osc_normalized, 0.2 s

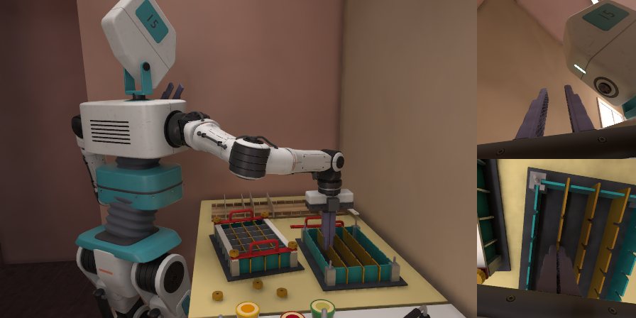R 163 -619 861, 0 0 -100, 55 -83 0, 2. L 233 -26 1330, -14 -65 74, -92 36 14, 30. Base. Camera -838 -883 1347, 85 48 -21, 48 -87 -3

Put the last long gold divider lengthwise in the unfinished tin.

[0.000, 0.000, 0.000, 0.000, 0.000, 0.000, 0.73, 0.000, 0.000, 0.000, 0.000, 0.000, 0.000, 0.53, 0.000, 0.000, 0.000]
